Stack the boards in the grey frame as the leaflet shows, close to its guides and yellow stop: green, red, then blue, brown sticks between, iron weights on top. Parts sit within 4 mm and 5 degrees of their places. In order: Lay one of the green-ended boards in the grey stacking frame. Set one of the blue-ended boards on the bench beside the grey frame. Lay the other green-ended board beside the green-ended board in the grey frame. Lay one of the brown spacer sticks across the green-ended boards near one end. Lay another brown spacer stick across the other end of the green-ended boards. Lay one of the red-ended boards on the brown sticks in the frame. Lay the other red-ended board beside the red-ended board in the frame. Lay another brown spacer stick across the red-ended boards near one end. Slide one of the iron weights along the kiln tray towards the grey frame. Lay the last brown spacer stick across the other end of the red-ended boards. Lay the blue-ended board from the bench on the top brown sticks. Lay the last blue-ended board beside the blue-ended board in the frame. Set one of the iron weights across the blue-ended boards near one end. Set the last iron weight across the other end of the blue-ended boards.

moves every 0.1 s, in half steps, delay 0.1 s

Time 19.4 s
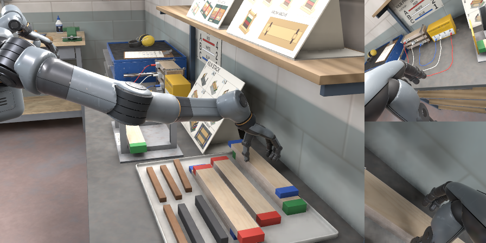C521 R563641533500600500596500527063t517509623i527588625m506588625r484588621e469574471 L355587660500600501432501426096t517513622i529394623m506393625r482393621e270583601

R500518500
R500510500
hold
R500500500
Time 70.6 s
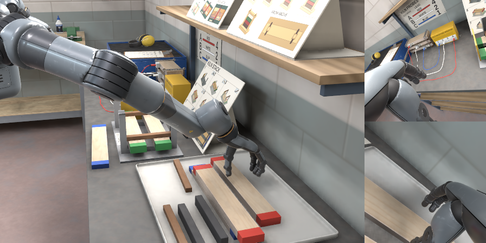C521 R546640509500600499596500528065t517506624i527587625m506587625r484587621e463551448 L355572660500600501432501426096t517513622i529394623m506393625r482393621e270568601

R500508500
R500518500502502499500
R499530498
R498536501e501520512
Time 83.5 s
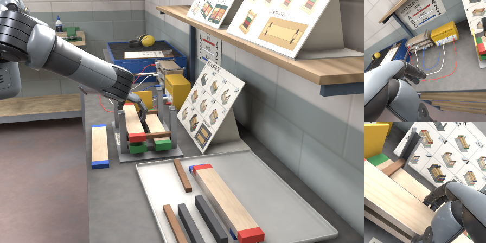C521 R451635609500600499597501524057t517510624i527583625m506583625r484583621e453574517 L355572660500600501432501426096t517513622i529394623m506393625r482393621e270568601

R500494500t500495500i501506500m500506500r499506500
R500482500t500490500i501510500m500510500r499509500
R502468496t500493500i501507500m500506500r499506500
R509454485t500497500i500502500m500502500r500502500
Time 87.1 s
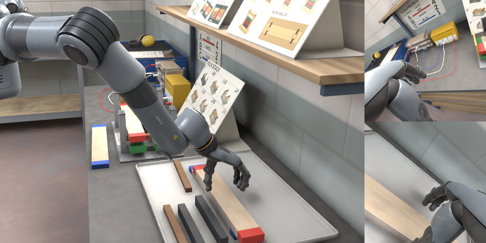C521 R529638486500600500596500528070t517504624i527589625m506590625r484590621e456529435 L355572660500600501432501426096t517513622i529394623m506393625r482393621e270568601

R500524500497500500500t500503500m500499500
R500530500t501514500i499493500m500496499
R500532500t500501500i500499500m500499500e505522503
R500528500t501511500i500494500m500495500e505520503
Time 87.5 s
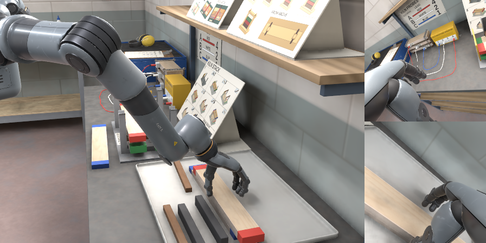C521 R529643486500600498596500528059t517511624i527585625m506587625r484588621e457533436 L355572660500600501432501426096t517513622i529394623m506393625r482393621e270568601

R498520501t500494500i500503500m500501500e502516503
R499512498m500501500
Rt500493500
R501498502
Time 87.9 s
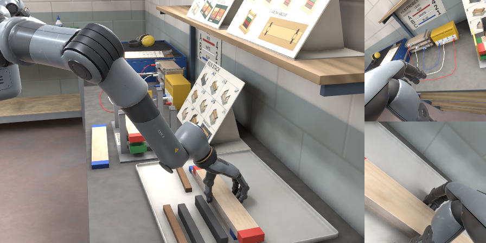C521 R529647486500600498596500528064t517507624i527587625m506587625r484588621e458537436 L355572660500600501432501426096t517513622i529394623m506393625r482393621e270568602

Rt500499500
Ri500498500m500497500r500497500
Rt500503500i500496500m500495500r500495500
R500502500
Ri500496500m500495500r500495500
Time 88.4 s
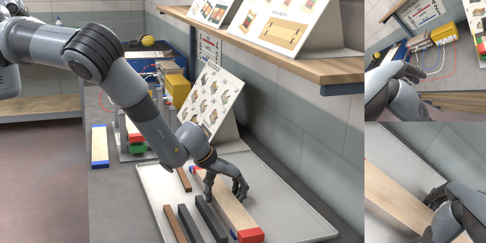C521 R529647486500600498596500528062t517507624i527585625m506584625r484585621e458537436 L355572660500600501432501426096t517513622i529394623m506393625r482393621e270568602

Rt500502500i500496500m500499500r500495500
Rt500502500i500496500r500495500
Rt500502500i500496500m500501500r500499500
Rt500498500i500500499m500499500
R498496501t500514499i499492499m500495499r500498500
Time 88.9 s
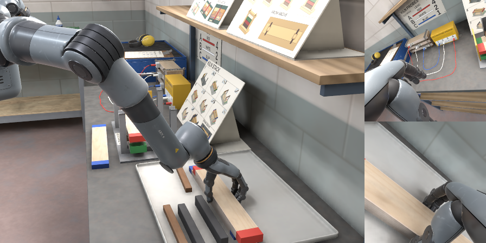C521 R529647486500600498596500528057t517509624i527581625m506583625r484580621e458537436 L355572660500600501432501426096t517513622i529394623m506393625r482393621e270568602

R498480501t502530495i499484497m500490498r500496499
R498458501t503542490i498477496m500488497r500494499
R498432507t503540490r500493499
R490412520t503542488i498474494m500485497
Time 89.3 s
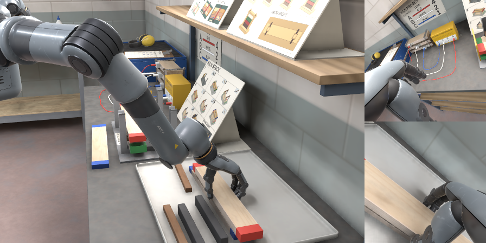C521 R529641486500600499596500528052t517512624i527580624m506580624r484580621e457530436 L355572660500600501432501426096t517513622i529394623m506393625r482393621e270568602

R484406538
R475414552t504541488
R469424567500502500500
R466436577
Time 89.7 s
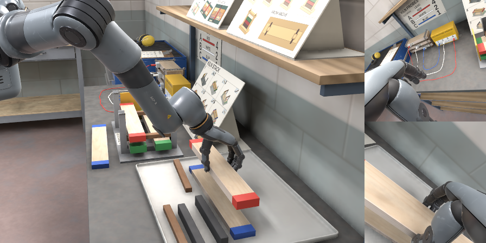C521 R526624494501600499596500528052t516512624i527579624m506580624r484580621e454519436 L355572660500600501432501426096t517513622i529394623m506393625r482393621e270568602

R464444584
R461450586
R459456590
R459462593
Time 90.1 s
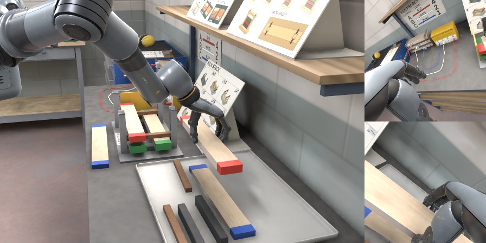C521 R517610514501600499596500526052t516511624i526579624m506579624r484580621e456519438 L355572660500600501432501426096t517513622i529394623m506393625r482393621e270568602

R460468595
R458474596500502500500
R458478596e539558550
R458480596
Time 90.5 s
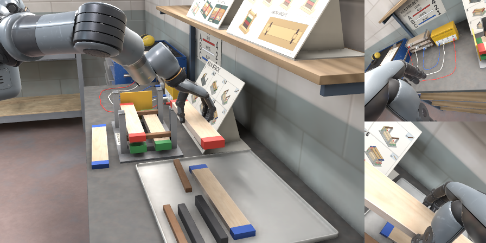C521 R508604535500600499597500525052t516511624i526579624m506579624r484580621e464531446 L355572660500600501432501426096t517513622i529394623m506393625r482393621e270568602

R457482597
R457486594
R457488597
R459492598
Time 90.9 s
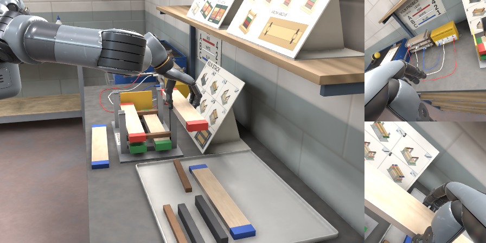C521 R498601557500600498597500525052t516511624i526579624m506579624r484580621e471545463 L355572660500600501432501426096t517513622i529394623m506393625r482393621e270568601

R458494599501502502500e514538599
R457496597e506528599
R455498598e499526600
R455500596e491524599
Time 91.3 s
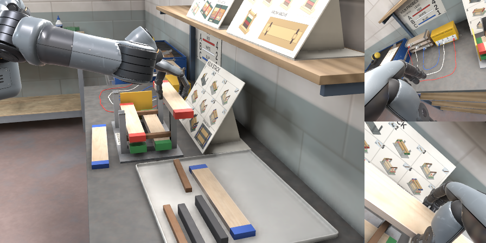C521 R490600576499600498597501524052t516511624i526579624m506579624r484580621e472551479 L355572660500600501432501426096t517513622i529394623m506393625r482393621e270568601

R455504596e484518599
R457510594t505542489e477512597
R459516593e470512595
R461518586502502499500e465510588
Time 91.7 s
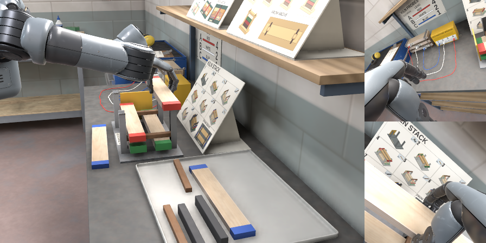C521 R480602601500600498597501524052t517511624i526579624m506579624r485579621e467556507 L355572660500600501432501426096t517513622i529394623m506393625r482393621e270568601

R470516569e469504570
R479512547
R490506523
R498500504
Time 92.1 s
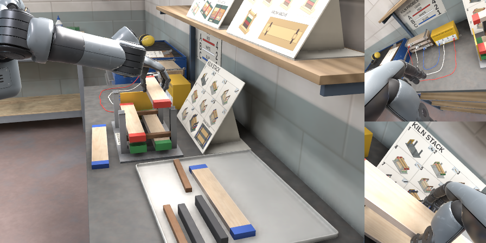C521 R473606615500600498597500524052t517511624i526579624m506579624r485579621e461556519 L355572661500600501432501426096t517513622i529394623m506393625r482393621e270568601

hold
hold
hold
hold
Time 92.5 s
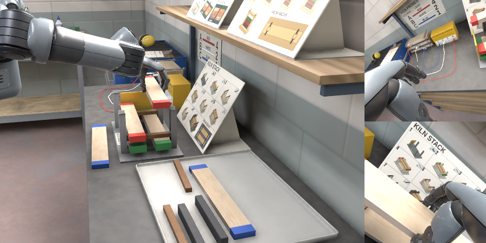C521 R474606614500600499597500524052t517511624i526579624m506579624r485579621e462557518 L355572660500600501432501426096t517513622i529394623m506393625r482393621e270568601

R504510499500498500500
R508526497500496503500
R506546495
R502562496
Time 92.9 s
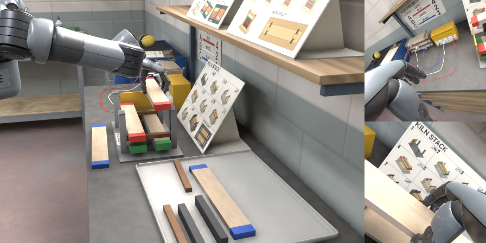C521 R475610614499600499597501525052t517511624i526579624m506579624r485579621e461559517 L355572660500600501432501426096t517513622i529394623m506393625r482393621e270568601

R500576500
R498580501
R497570502e483524508
R497558502e486516508
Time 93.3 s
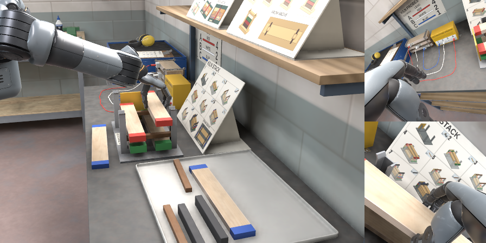C521 R475625614499600498597502525052t517511624i526579624m506579624r485579621e458564518 L355572660500600501432501426096t517513622i529394623m506393625r482393621e270568601

R500540503
R498526501
R500512500
hold
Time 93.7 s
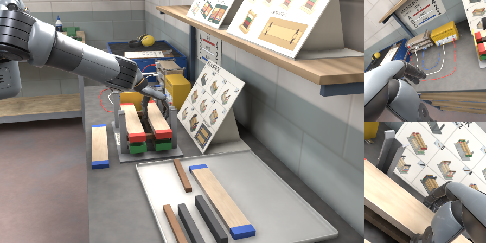C521 R475635615499600498597501525052t517511624i526579624m506579624r485579621e456567520 L355572660500600501432501426096t517513622i529394623m506393625r482393621e270568601

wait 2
Rt503533493i499481497m500490498r500496500
Rt501511499i500494499m500496499r500498500
R500500500t500499500i500501500m500501500r500501500
R500498500t500499500i500501500r500501500
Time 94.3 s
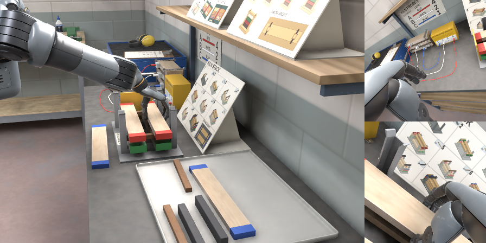C521 R475635615499600499597501525054t518509624i527580624m506580624r485579621e456568520 L355572660500600501432501426096t517513622i529394623m506393625r482393621e270568601

Rt500499500i500502500m500502500r500502500
R499494498t500499500i500502500m500502500r500503500
R499480498t500495499i501506500m500506500r499506500
R500464497t500492499i501510500m500510500r499510500
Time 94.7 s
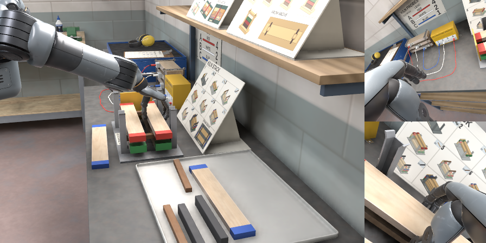C521 R475634615499600499597501525058t517508624i527582624m506582624r484582621e456567519 L355572660500600501432501426096t517513622i529394623m506393625r482393621e270568601

R501440492t500495500i501508500m500508500r499507500
R506420482t500499500i500503500m500504500e530468477
R514418459e540466456
R520430434e542472437
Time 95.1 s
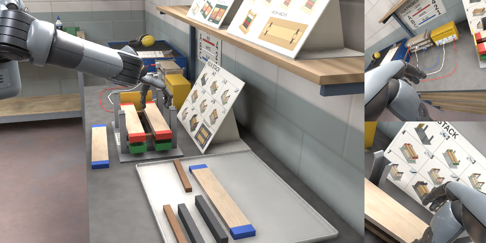C521 R475620612499600499597501525072t517502623i528590624m506590625r484590621e460563516 L355572661500600501432501426096t517513622i529394623m506393625r482393621e270568601

R526446416500502500500t499501500e539478424
R528460409
R529474404497502500500
R531486403
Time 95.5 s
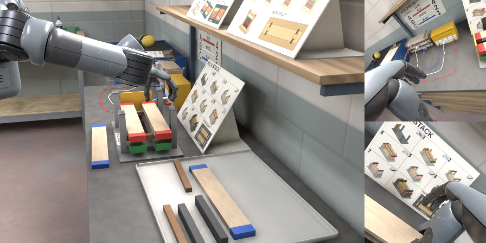C521 R481609593500600500597500524070t517504623i527590625m506590625r484590621e469558499 L355572660500600501432501427096t517513622i529394623m506393625r482393621e270568601

R531502403498502501500
R529516401e506480404
R529534407498502501500e499480412
R526548413e494484424
